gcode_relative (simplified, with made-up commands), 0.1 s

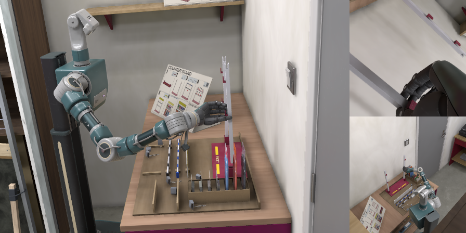R 758 -193 283, 97 24 0, -24 97 -7, 9, tips 16 34 124, 21 58 125, 5 57 125, -13 55 121, -27 55 109. Base. Camera 1059 -1730 903, -30 88 -36, 95 29 -8

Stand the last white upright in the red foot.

G91 G1 X0.2 Y-0.4 Z-1.2 A-1.0 B0.3 C-0.3 S0.0
